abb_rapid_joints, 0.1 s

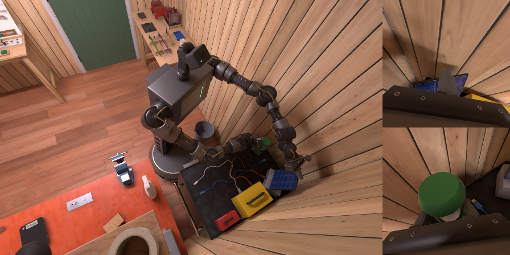R joints 62 -10 -87 62 -14 -36 -103, 632 238 98, 62 57 -53, 67 -74 0, 58. L joints 95 6 -109 46 -30 -14 -60, 873 86 273, 82 -17 -54, -20 -98 0, 0. Torso joints 921. Base. Camera 470 -560 1280, -23 42 -88, 77 63 9
T_ROB_R: MoveAbsJ [61.8,-10.0,-87.1,61.7,-14.1,-36.0,-103.1], vmax, fine, tool0;
T_ROB_R: g_MoveTo 58.2;
T_ROB_L: MoveAbsJ [94.6,5.7,-109.2,46.1,-30.3,-14.2,-59.6], vmax, fine, tool0;
T_ROB_L: g_MoveTo 0.0;
Set_torso [921.2];
Set_base [0.0,0.0,0.0];

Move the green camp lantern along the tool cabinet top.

T_ROB_R: MoveAbsJ [61.8,-10.1,-87.1,61.6,-14.5,-36.0,-103.0], vmax, fine, tool0;
T_ROB_R: g_MoveTo 78.2;
T_ROB_L: MoveAbsJ [94.6,5.6,-109.2,46.0,-30.3,-14.2,-59.6], vmax, fine, tool0;
Set_base [-0.1,0.0,0.0];
